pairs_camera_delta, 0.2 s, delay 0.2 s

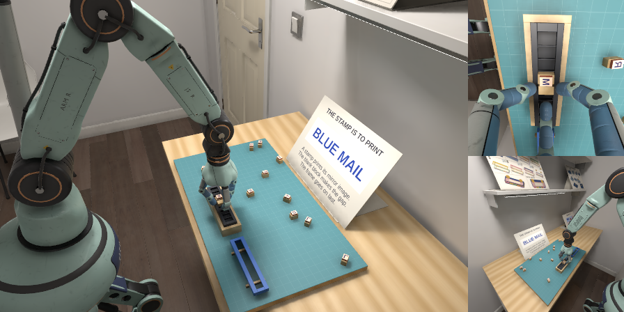R -35 130 977, 4 80 59, 99 6 -15, 27, tips 0 -24 147, 21 12 147, -15 9 144. Base. Camera 755, -3 -80 -60

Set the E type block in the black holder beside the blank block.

position x=+0 y=-7 z=-5 grip=+3 thumb thumb_x=+0 thumb_y=-1 thumb_z=+0 index index_x=+0 index_y=+0 index_z=+0 middle middle_x=-3 middle_y=+2 middle_z=+1 | base forward=+0 left=+0 turn_left=+0.0
